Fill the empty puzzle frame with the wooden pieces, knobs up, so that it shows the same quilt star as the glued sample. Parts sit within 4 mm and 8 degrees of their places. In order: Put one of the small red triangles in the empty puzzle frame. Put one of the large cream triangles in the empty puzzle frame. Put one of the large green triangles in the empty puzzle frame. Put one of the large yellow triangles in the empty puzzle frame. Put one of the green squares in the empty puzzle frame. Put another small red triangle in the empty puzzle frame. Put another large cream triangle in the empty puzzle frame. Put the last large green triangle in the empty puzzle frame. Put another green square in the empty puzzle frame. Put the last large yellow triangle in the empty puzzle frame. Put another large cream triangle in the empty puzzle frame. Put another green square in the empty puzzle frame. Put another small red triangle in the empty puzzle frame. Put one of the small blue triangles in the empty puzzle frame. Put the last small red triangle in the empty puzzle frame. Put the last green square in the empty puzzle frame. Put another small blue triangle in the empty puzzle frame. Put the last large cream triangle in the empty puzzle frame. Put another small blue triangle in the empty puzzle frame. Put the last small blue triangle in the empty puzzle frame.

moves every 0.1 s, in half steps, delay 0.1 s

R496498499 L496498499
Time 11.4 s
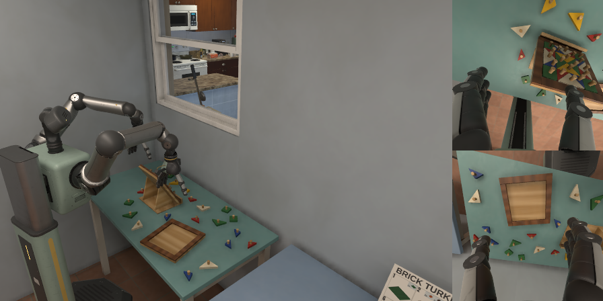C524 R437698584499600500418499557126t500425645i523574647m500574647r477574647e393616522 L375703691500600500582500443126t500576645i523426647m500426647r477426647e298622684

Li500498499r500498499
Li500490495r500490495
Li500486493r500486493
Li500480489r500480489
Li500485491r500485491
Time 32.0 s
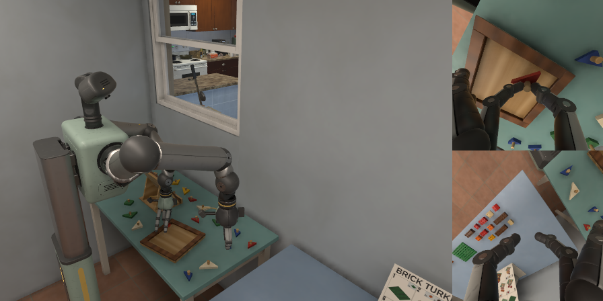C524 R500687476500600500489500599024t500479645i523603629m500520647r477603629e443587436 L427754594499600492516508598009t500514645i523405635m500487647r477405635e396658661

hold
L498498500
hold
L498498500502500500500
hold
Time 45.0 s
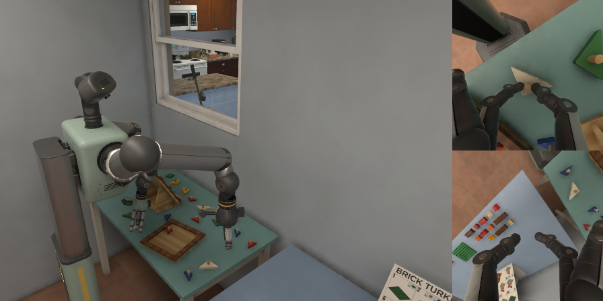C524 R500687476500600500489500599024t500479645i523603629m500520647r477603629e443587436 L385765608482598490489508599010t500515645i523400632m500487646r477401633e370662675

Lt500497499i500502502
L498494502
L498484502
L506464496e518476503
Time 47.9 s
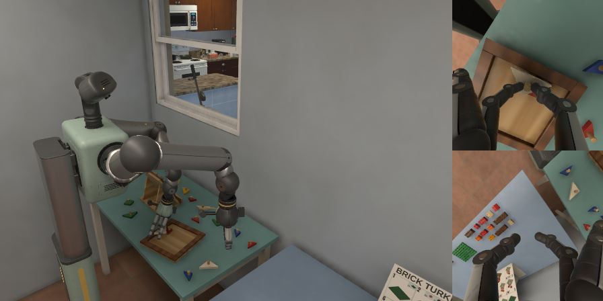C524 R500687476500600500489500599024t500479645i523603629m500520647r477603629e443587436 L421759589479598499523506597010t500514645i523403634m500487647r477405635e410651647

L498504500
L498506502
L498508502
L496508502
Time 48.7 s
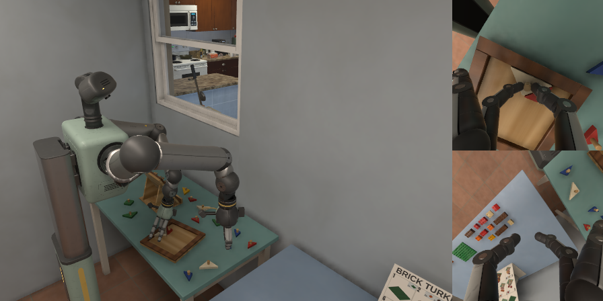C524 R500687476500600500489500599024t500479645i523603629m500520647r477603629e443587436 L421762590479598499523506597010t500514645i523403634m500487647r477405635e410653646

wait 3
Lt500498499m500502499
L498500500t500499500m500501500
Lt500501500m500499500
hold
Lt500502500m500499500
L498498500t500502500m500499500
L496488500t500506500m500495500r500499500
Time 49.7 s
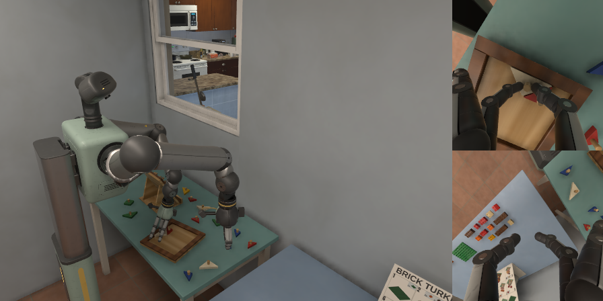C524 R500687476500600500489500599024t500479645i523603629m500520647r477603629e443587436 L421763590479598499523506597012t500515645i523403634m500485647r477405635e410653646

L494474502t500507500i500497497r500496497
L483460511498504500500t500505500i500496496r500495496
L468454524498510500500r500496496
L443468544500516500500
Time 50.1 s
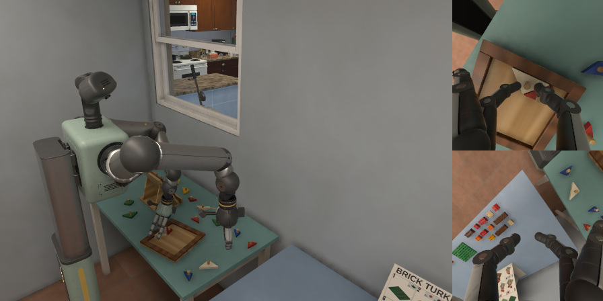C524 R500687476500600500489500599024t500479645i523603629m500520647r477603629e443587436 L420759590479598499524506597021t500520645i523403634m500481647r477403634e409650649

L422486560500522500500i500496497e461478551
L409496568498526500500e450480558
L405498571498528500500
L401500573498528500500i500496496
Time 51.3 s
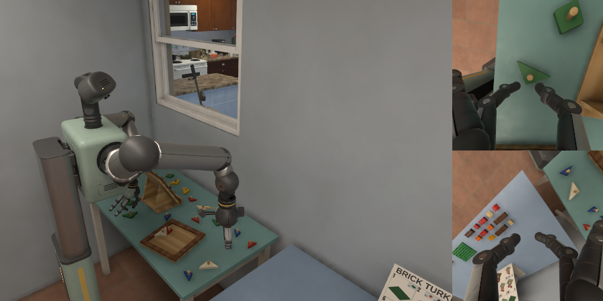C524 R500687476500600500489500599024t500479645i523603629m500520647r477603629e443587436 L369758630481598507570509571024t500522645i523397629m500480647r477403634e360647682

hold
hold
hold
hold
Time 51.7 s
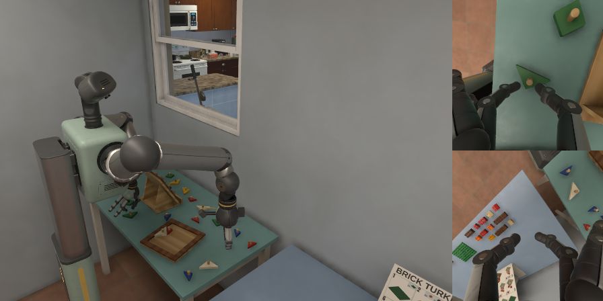C524 R500687476500600500489500599024t500479645i523603629m500520647r477603629e444587436 L368759631480598508570509571024t500522645i523397629m500480647r477404634e358649682

hold
hold
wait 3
L500500498
hold
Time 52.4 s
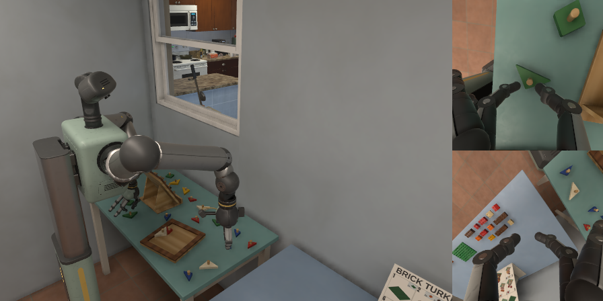C524 R500687476500600500489500599024t500479645i523603629m500520647r477603629e444587436 L368759631480598508570509571024t500522645i523397629m500480647r477403634e358649682

hold
hold
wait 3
L496510502
L496520504e484520499
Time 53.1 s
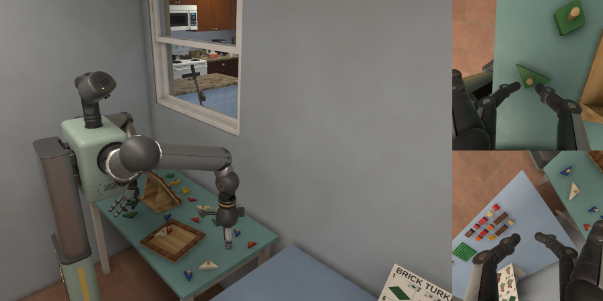C524 R500687476500600500489500599024t500479645i523603629m500520647r477603629e444587436 L369759631480598508570509571024t500522645i523397629m500480647r477404634e358649682

L496524504502500498500e480528497
L496526504e486524497
L498518500e494516496
L498510500
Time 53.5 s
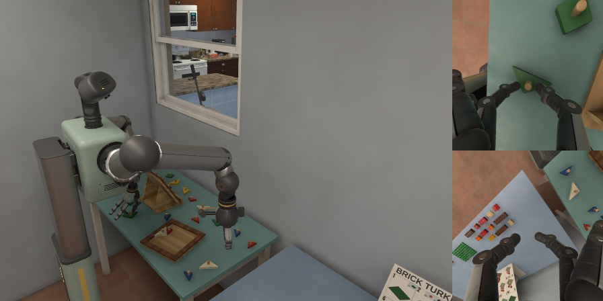C524 R500687476500600500489500599024t500479645i523603629m500520647r477603629e443587436 L368765632481598508570508571024t500522645i523397629m500480647r477404634e355654682

hold
hold
hold
Lt500496500m500504500r500494495
Lt500494500m500506500
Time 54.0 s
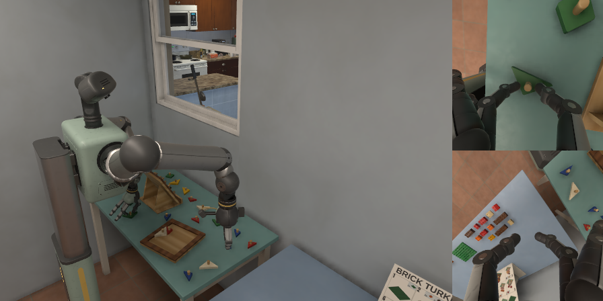C524 R500687476500600500489500599024t500479645i523603629m500520647r477603629e444587436 L368766632481598508570507571024t500522645i523397629m500480647r477404634e355655681

hold
Lt500494500m500506500r500497497
Lt500494500m500506500
Lt500494500m500506500
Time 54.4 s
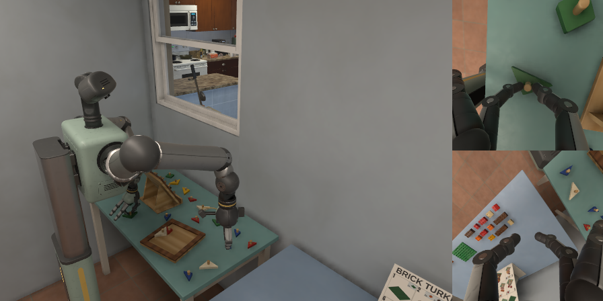C524 R500687476500600500489500599024t500479645i523603629m500520647r477603629e444587436 L368766632481598508570507571012t500516645i523397629m500486647r477399630e355655681

Lt500497499i500501501m500505498r500499499
Li500504503m500505497r500500499
Li500505504r500501500
Li500505504
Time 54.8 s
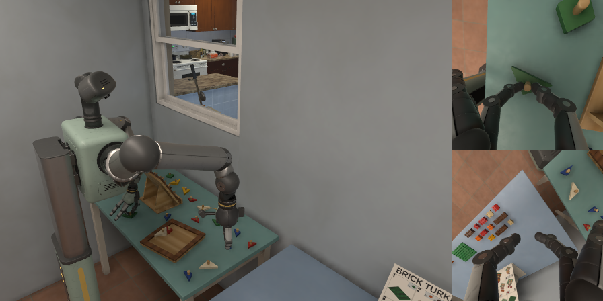C524 R500687476500600500489500599024t500479645i523603629m500520647r477603629e444587436 L368766632481598508570507571010t500514646i523400631m500487647r477402633e355655681

Li500504503r500499499
hold
hold
L498490500
L500474498i500501501
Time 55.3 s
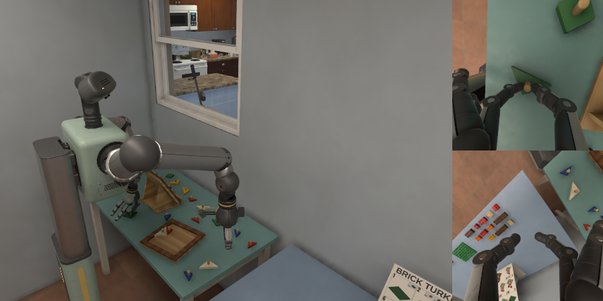C524 R500687476500600500489500599024t500479645i523603629m500520647r477603629e444587436 L368766632481598508570507571010t500515645i523404634m500487647r477405636e355655681

L509450491500498500500
L525434480500494500500
L548444463500488500500e575476487
L570466445500484500500e616474472
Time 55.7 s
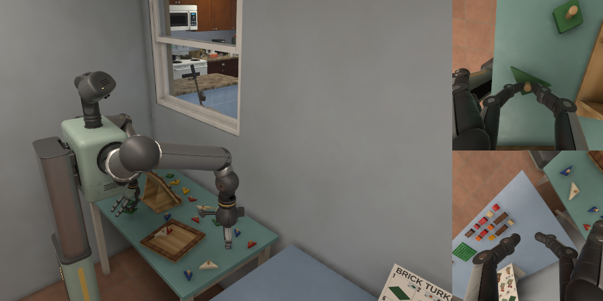C524 R500687476500600500489500599024t500479645i523603629m500520647r477603629e444587436 L371756629481598508569507572010t500515645i523405635m500487647r477405636e358650682

L586484434500480502500e629484455
L593494429500478502500e628482441
L595500425500476500500e614486436
L593500425500476500500
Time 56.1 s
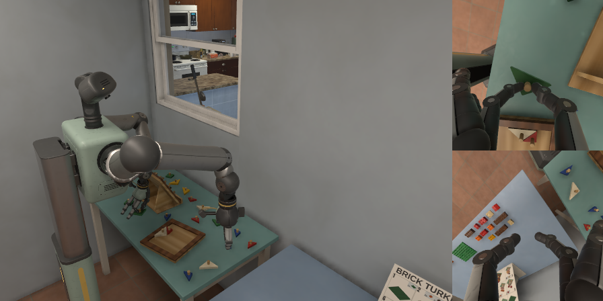C524 R500687476500600500489500599024t500479645i523603629m500520647r477603629e443588436 L389751615480598505557508582010t500515645i523405635m500487647r477405636e384646673

L593500425500476500500
L591500428500478498500e577492428
L591502428500478498500e573486425
L591502430500478498500e559504426
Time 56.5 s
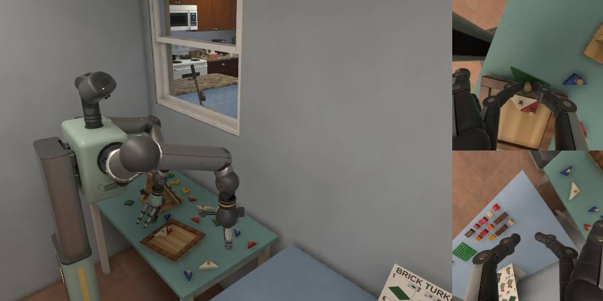C524 R500687476500600500489500599024t500479645i523603629m500520647r477603629e443587436 L410751599479598502542508591010t500515645i523405635m500487647r477405636e403646657

L582506436500480498500e544516435
L565508449500484498500e534514443
L540506467500490498500
L517502485
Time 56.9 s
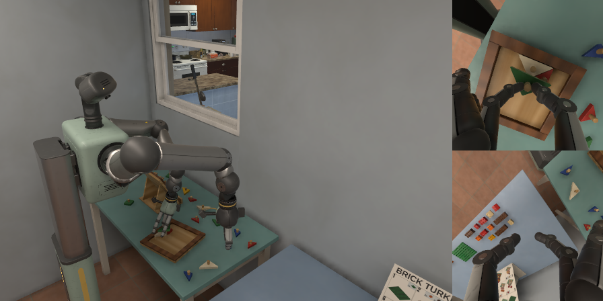C524 R500687476500600500489500599024t500479645i523603629m500520647r477603629e443587436 L427753586479598499529507596010t500515645i523405635m500487647r477405636e414647643

L504500496500498498500
hold
hold
hold
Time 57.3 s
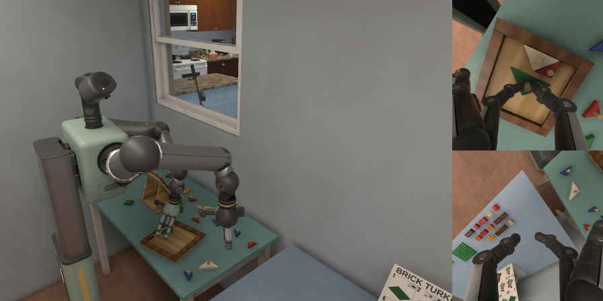C524 R500687476500600500489500599024t500479645i523603629m500520647r477603629e443587436 L431753582480598498525507596010t500515645i523405635m500487647r477405636e415648640

hold
hold
L496498502
hold
hold
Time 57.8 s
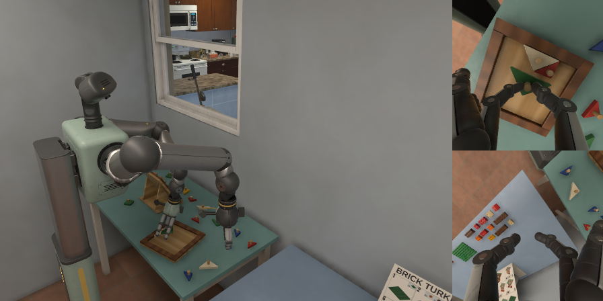C524 R500687476500600500489500599024t500479645i523603629m500520647r477603629e443587436 L431753582480598498525507596010t500515645i523405635m500487647r477405636e415648640

hold
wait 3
L498510500506498500500m500503499
L498522500512498499500
L496526500510498499500
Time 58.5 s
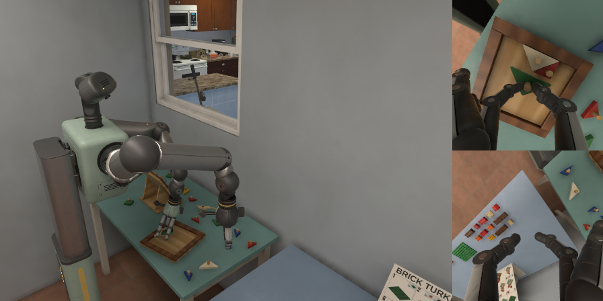C524 R500687476500600500489500599024t500479645i523603629m500520647r477603629e443587436 L431755583480598501525504597010t500515645i523405635m500487647r477405636e416648639

L496522498
L498514500
L498508500
L498506500
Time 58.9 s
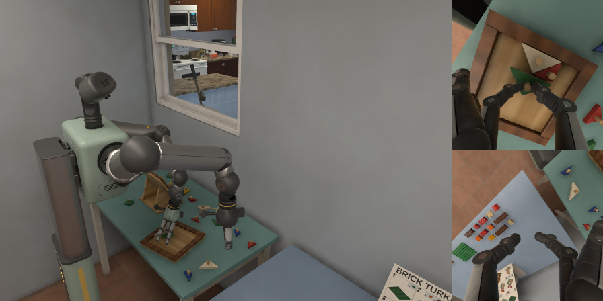C524 R500687476500600500489500599024t500479645i523603629m500520647r477603629e443587436 L431759583480598504524501597010t500515645i523405635m500487647r477405636e417651636

L498506500
L496506500
L494508500
L494508502
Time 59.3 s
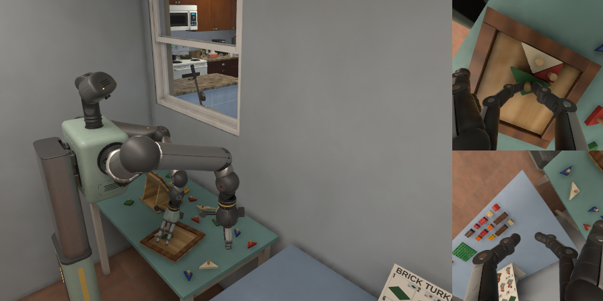C524 R500687476500600500489500599024t500479645i523603629m500520647r477603629e443587436 L431761583480598504524501597010t500515645i523405635m500487647r477405636e417652635

L496506502
L496504502
hold
L498500500
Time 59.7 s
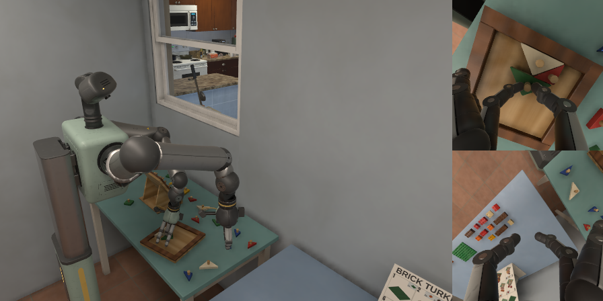C524 R500687476500600500489500599024t500479645i523603629m500520647r477603629e443587436 L430763583480598504524501597010t500515645i523405635m500487647r477405636e416654635

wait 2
Lt500498499m500503499r500498498
L498500500t500499500m500501500r500499499
Lt500501500m500499500r500499500
hold
Lt500502500m500499500
L498496500t500502500m500499500r500499500
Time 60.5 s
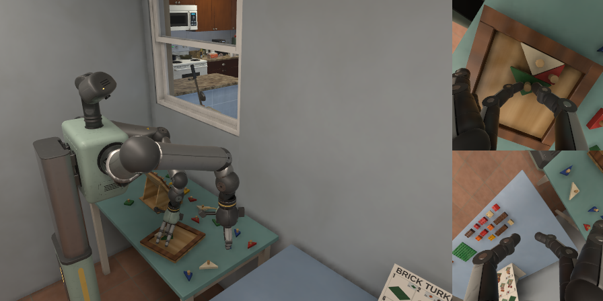C524 R500687476500600500489500599024t500479645i523603629m500520647r477603629e443587436 L430763583480598504524501597011t500515645i523405635m500486647r477406637e416654635

L498484502t500504500m500497500r500502501
L501472508t500506500i500497498m500494500r500497498
L506460526500496500500i500495496r500495496
L515454549500494498500i500494495r500495496
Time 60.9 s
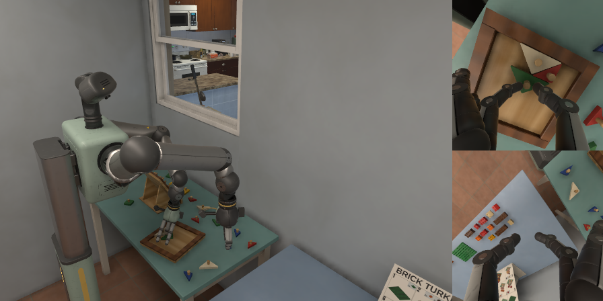C524 R500687476500600500489500599024t500479645i523603629m500520647r477603629e443587436 L431760583480598504524501597017t500519645i523405635m500484647r477408638e416652636

L526468582500490498500r500495496
L534488610500486498500i500497497r500495495e468472558
L537498622498484498500i500498498e468476554
L537500626498482498500
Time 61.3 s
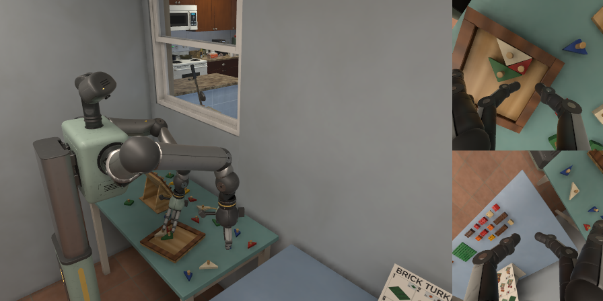C524 R500687476500600500489500599024t500479645i523603629m500520647r477603629e443587436 L437753600481598503516501599024t500522645i523399630m500480647r477400632e411645648

L535500630498480496500r500496496
L531498626500480496500r500496496
L527498628500476496500
L523498629500474494500
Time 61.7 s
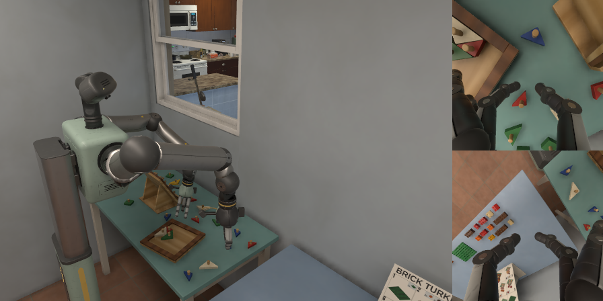C524 R500687476500600500489500599024t500479645i523603629m500520647r477603629e443587436 L445753629483599498502502600025t500522645i523398629m500480647r477402633e403642659

L515498631500472494500
L505500634500470494500r500496496
L493500633500464494500e469500522
L481498632501460492500
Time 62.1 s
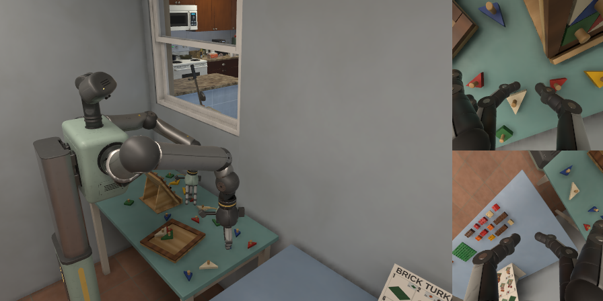C524 R500687476500600500489500599024t500479645i523603629m500520647r477603629e443587436 L449753658487599494480503598025t500522645i523398629m500480647r477402633e396642665

L463498627501456492500
L446500618501454492500r500496496
L434498617503452490500
L426498611503454492500
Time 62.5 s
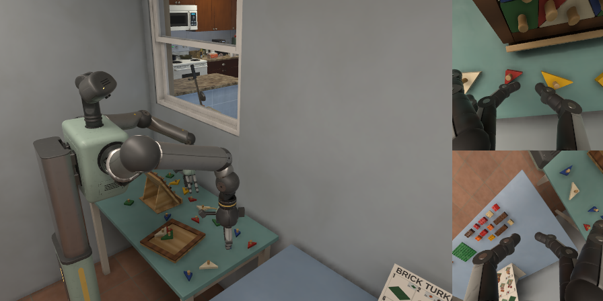C524 R500687476500600500489500599024t500479645i523603629m500520647r477603629e443587436 L443753686495600492449505586025t500522645i523398629m500480647r477402633e385643673

L423500610503456492500
L427500607504458494500r500496496
L437510599504464496500
L450522586504470496500
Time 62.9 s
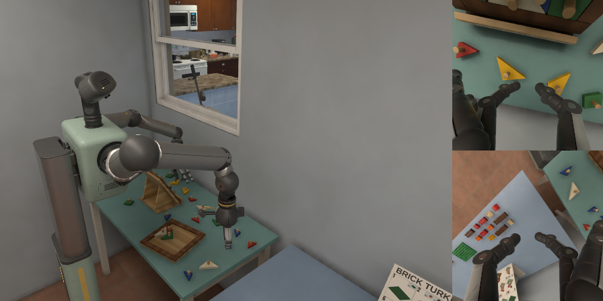C524 R500687476500600500489500599024t500479645i523603629m500520647r477603629e443587436 L427753711504600494424507564025t500522645i523398629m500480647r477403634e370645680

L470526556502482496500
L484522529502492498500r500496497e517520491
L493512509e512508495
hold
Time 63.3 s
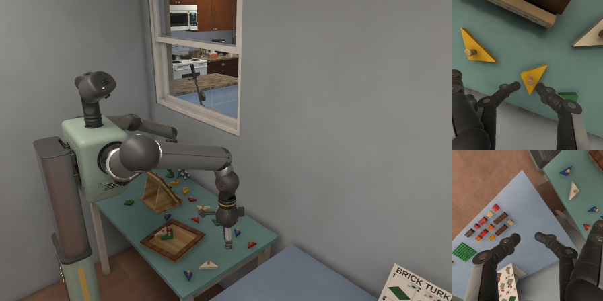C524 R500687476500600500489500599024t500479645i523603629m500520647r477603629e443587436 L420759724507600495415508552025t500522645i523398629m500480647r477403634e370650678

Lr500496496
hold
Lr500496497
Lr500497498
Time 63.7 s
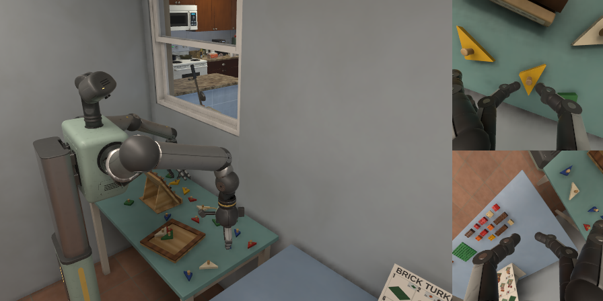C524 R500687476500600500489500599024t500479645i523603629m500520647r477603629e443587436 L419759725507600496415508552025t500522645i523398629m500480647r477401632e370650679

Lr500496497
Lr500499499
hold
L498498496
hold
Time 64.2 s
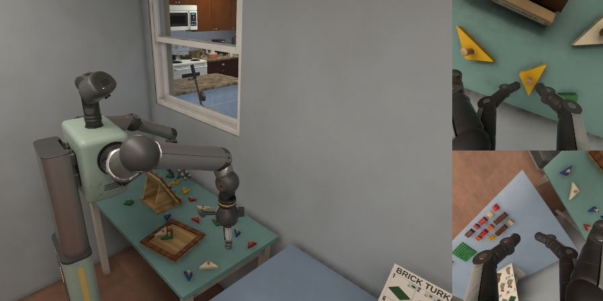C524 R500687476500600500489500599024t500479645i523603629m500520647r477603629e443587436 L419759725507600496415508552025t500522645i523398629m500480647r477398629e370650679

hold
hold
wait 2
L498508500500498500500
L498518504
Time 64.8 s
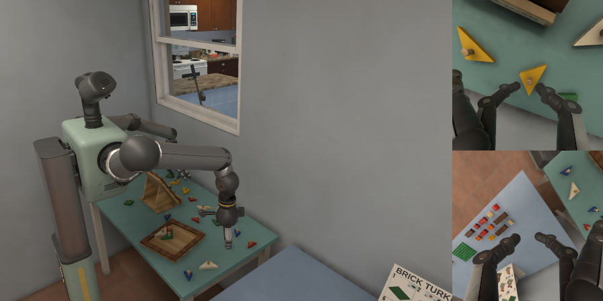C524 R500687476500600500489500599024t500479645i523603629m500520647r477603629e443587436 L419759725507600496415508552025t500522645i523398629m500480647r477398629e370650679

L498522504
L500522500
L498518498
L498508498
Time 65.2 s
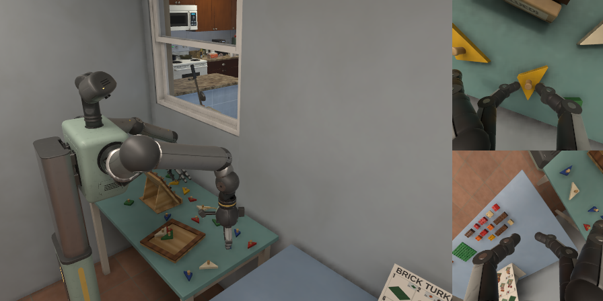C524 R500687476500600500489500599024t500479645i523603629m500520647r477603629e443587436 L420764725507600496414508551025t500522645i523398629m500480647r477398629e374654676

hold
L496500498
hold
hold
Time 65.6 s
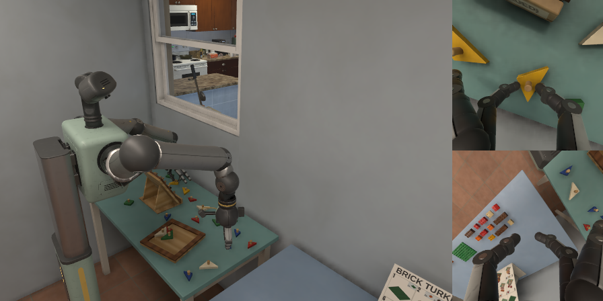C524 R500687476500600500489500599024t500479645i523603629m500520647r477603629e443587436 L420766725507600496414508551025t500522645i523398629m500480647r477398629e374656675

Lt500497500m500503500
Lt500494500m500506500
hold
Lt500494500m500506500
Lt500494499m500506499
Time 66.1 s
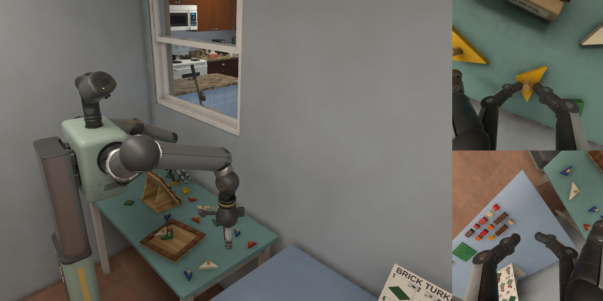C524 R500687476500600500489500599024t500479645i523603629m500520647r477603629e443587436 L420766725507600496414508551015t500518645i523398629m500485647r477398629e374656675

Lt500499499m500506499
Lt500498499m500502499
Lt500497499i500502502m500504498r500502502
L498496498i500503503r500504503
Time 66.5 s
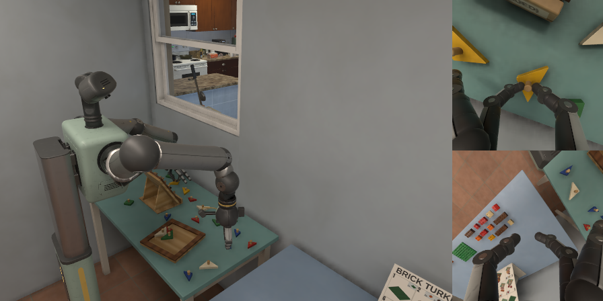C524 R500687476500600500489500599024t500479645i523603629m500520647r477603629e443587436 L420766725507600496414508551010t500516645i523398629m500488647r477398629e374656675

L498484498i500504503
L500468496i500505504r500503502
L507446483500502500500i500505504r500504503
L521430462500504500500
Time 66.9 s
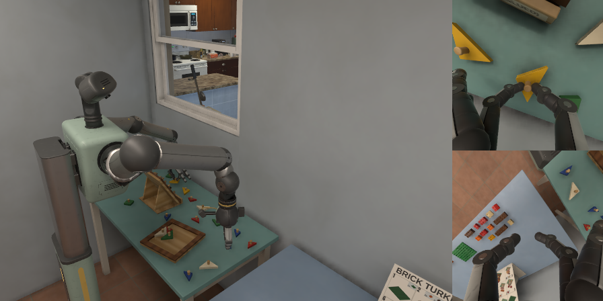C524 R500687476500600500489500599024t500479645i523603629m500520647r477603629e443587436 L420761725507600496415508551009t500515645i523403633m500488646r477402633e372653677

L542442435498508500500
L556472410498510500500
L565490395500512500500e522488496
L566496387500516500500e534492492
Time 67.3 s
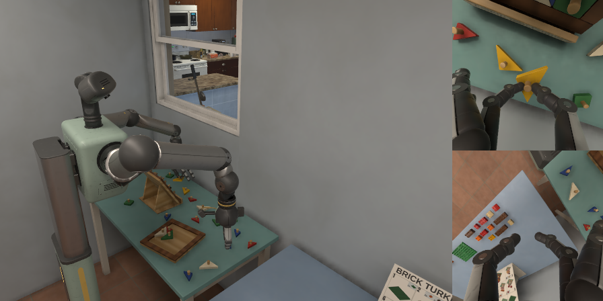C524 R500687476500600500489500599024t500479645i523603629m500520647r477603629e443587436 L430751709506600496418508557009t500515645i523405635m500488646r477405635e368644681

L564498381498518500500e539498485
L556498382498518500500
L550498376500520500500
L538500377500522500500
